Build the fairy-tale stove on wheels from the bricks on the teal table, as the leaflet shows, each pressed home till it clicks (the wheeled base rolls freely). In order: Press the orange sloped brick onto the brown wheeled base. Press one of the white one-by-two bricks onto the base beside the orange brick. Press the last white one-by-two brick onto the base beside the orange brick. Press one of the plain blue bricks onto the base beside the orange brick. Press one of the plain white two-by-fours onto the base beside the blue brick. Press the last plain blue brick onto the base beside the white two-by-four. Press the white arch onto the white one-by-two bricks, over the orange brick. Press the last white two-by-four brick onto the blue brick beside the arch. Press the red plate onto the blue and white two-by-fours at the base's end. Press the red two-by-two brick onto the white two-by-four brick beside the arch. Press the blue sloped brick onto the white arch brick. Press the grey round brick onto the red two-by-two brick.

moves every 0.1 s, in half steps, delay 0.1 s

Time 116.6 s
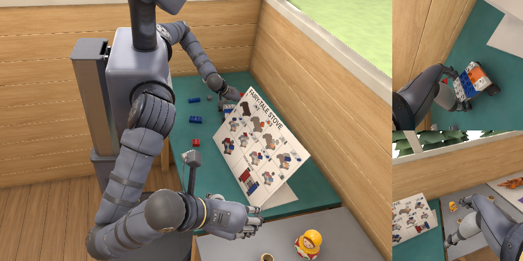C542 R530645350524571566594500466096t515488623i521606624m504606625r487607622l472604602e453677342 L555722546497593535401501488065t514496624i523416625m505415625r490457556l478458551e489645588

L495472503476500498500t501500500r500502506l501502505
L486474502474500497500i501499500r500501504l500501502
L463482498474500497500l500500502
L444494496476500498500t500499500r500500502l500500502
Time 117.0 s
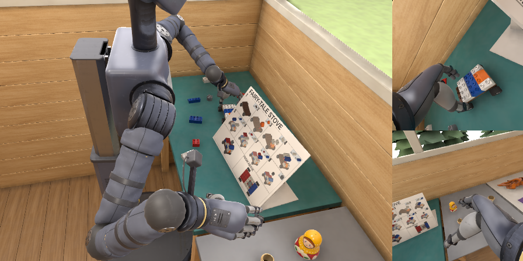C542 R530645350524571566594500466096t515488623i521606624m504606625r487607622l472604602e453677342 L553716546498598520401501488073t515498624i523410625m506410625r490459562l478460556e481638591

L448504497476500498500r500500502
L467510499477500497500r500500502
L486522502486500499500r500500502l501500501
L496532502r500500502l501500501
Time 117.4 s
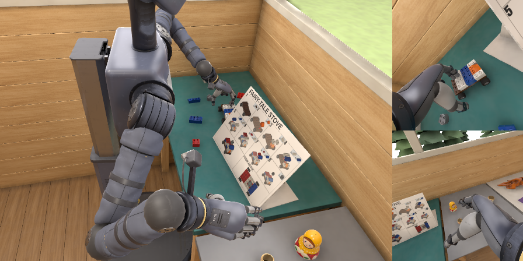C542 R530645350524571566594500466096t515488623i521606624m504606625r487607622l472604602e453677342 L544717545500600503401501487073t515497624i524410625m506410625r490459564l478460558e470631594

L500536500
L499542502499500502500i500498500l500501501
L499544504495500503500
L498550509492500507500i500496500m500497501
